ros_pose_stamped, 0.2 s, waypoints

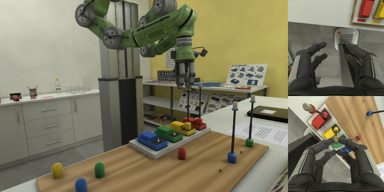R 379 -81 986, 0 1 -100, 74 -67 0, 11, tips 18 -13 147, 18 14 147, -18 8 147, -18 -6 147. L 221 180 993, 0 0 -100, -4 -100 0, 49, tips 18 33 147, 18 -32 147, -18 -32 147, -18 32 147. Base. Camera 727 -676 1057, -68 71 -17, 72 69 -3
right_pose: {position: {x: 0.3793, y: -0.0813, z: 0.9858}, orientation: {x: -0.915, y: -0.404, z: -0.003, w: 0.002}}
right_gripper: {position: 0.0115}
right_thumb: {thumb_x: 0.0184, thumb_y: -0.0132, thumb_z: 0.1467}
right_index: {index_x: 0.0184, index_y: 0.0143, index_z: 0.1471}
right_middle: {middle_x: -0.0184, middle_y: 0.0080, middle_z: 0.1467}
right_ring: {ring_x: -0.0184, ring_y: -0.0060, ring_z: 0.1470}
left_pose: {position: {x: 0.2207, y: 0.1799, z: 0.9934}, orientation: {x: -1.000, y: 0.019, z: -0.001, w: 0.002}}
left_gripper: {position: 0.0493}
left_thumb: {thumb_x: 0.0184, thumb_y: 0.0328, thumb_z: 0.1465}
left_index: {index_x: 0.0184, index_y: -0.0325, index_z: 0.1466}
left_middle: {middle_x: -0.0184, middle_y: -0.0325, middle_z: 0.1466}
left_ring: {ring_x: -0.0184, ring_y: 0.0325, ring_z: 0.1466}
base: {forward: 0.0000, left: 0.0000, turn_left: 0.000}

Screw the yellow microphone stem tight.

right_pose: {position: {x: 0.3795, y: -0.0811, z: 0.9856}, orientation: {x: -0.916, y: -0.402, z: -0.003, w: 0.002}}
right_gripper: {position: 0.0000}
right_thumb: {thumb_x: 0.0184, thumb_y: 0.0046, thumb_z: 0.1381}
right_index: {index_x: 0.0184, index_y: -0.0121, index_z: 0.1340}
right_middle: {middle_x: -0.0184, middle_y: -0.0154, middle_z: 0.1329}
right_ring: {ring_x: -0.0184, ring_y: 0.0176, ring_z: 0.1326}
left_pose: {position: {x: 0.2206, y: 0.1799, z: 0.9934}, orientation: {x: -1.000, y: 0.019, z: -0.001, w: 0.001}}
left_gripper: {position: 0.0496}
left_thumb: {thumb_x: 0.0184, thumb_y: 0.0332, thumb_z: 0.1470}
left_index: {index_x: 0.0184, index_y: -0.0324, index_z: 0.1469}
left_middle: {middle_x: -0.0184, middle_y: -0.0324, middle_z: 0.1469}
left_ring: {ring_x: -0.0184, ring_y: 0.0324, ring_z: 0.1469}
base: {forward: 0.0001, left: 0.0001, turn_left: 0.000}
